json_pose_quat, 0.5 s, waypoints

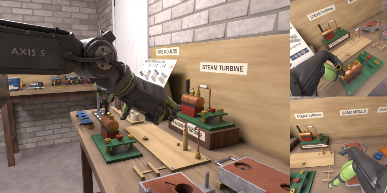R 462 -357 1055, 21 60 -77, 94 -33 0, 96, tips 15 -12 123, 23 103 125, 6 107 125, -10 40 66, -21 39 60. L 458 57 1014, -4 -33 -94, -97 23 -4, 8, tips 15 -34 125, 24 -56 125, 6 -59 125, -10 -43 56, -22 -42 51. Camera 252 -819 1196, 40 90 -18, 91 -41 -1
{"right": {"position": [0.462, -0.357, 1.055], "rotation": [0.195, -0.768, -0.545, -0.276], "gripper": 0.096, "thumb": [0.015, -0.012, 0.123], "index": [0.023, 0.103, 0.125], "middle": [0.006, 0.107, 0.125], "ring": [-0.010, 0.040, 0.066], "little": [-0.021, 0.039, 0.060]}, "left": {"position": [0.458, 0.057, 1.014], "rotation": [0.122, 0.610, -0.774, 0.120], "gripper": 0.008, "thumb": [0.015, -0.034, 0.125], "index": [0.024, -0.056, 0.125], "middle": [0.006, -0.059, 0.125], "ring": [-0.010, -0.043, 0.056], "little": [-0.022, -0.042, 0.051]}}

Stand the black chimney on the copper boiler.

{"right": {"rotation": [0.194, -0.768, -0.545, -0.275], "index": [0.024, 0.105, 0.125], "ring": [-0.010, 0.040, 0.067]}, "left": {"gripper": 0.024, "thumb": [0.015, -0.024, 0.124], "index": [0.024, -0.067, 0.125], "middle": [0.006, -0.068, 0.125], "ring": [-0.010, -0.042, 0.058], "little": [-0.022, -0.041, 0.052]}}
